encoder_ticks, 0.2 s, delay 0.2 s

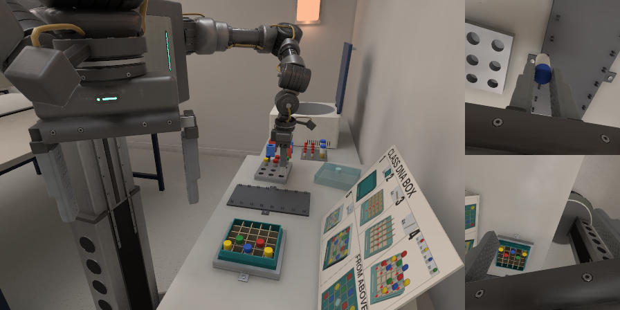R joints 145 59 -134 131 -77 23 -148, 381 -400 1240, 0 0 -100, -84 -55 0, 110. L joints 88 44 -117 119 -65 -15 -13, 411 299 979, 0 0 -100, 8 -100 0, 19. Torso joints 904. Base. Camera 567 -594 1391, -33 86 -39, 94 35 -3
3697,2715,528,3543,1168,2308,360,110,3047,2551,715,3404,1305,1879,1897,19,904,0,0,2048

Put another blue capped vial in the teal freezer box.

3693,2717,527,3545,1171,2303,361,110,3023,2328,757,3346,1272,1894,2076,13,907,0,0,2048
